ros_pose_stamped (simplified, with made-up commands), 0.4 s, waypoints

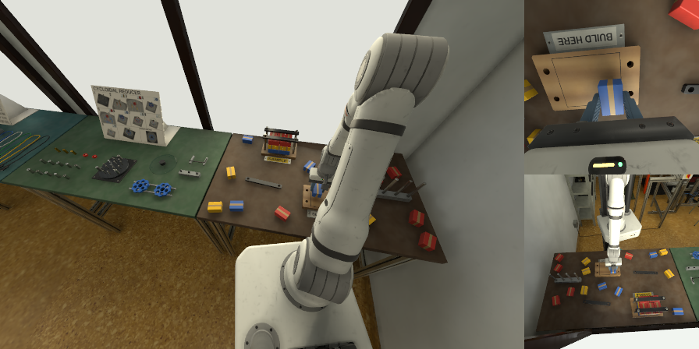R 413 -151 57, 0 -1 -100, 27 96 -1, 39. Base. Camera -2 143 741, 61 -5 -79, -9 -100 0
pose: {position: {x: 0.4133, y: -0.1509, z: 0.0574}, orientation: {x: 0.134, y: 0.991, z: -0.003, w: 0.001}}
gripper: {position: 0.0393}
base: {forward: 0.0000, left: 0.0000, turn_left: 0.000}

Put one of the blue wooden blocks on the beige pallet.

pose: {position: {x: 0.4132, y: -0.1512, z: 0.0452}, orientation: {x: 0.134, y: 0.991, z: 0.001, w: 0.002}}
gripper: {position: 0.0533}
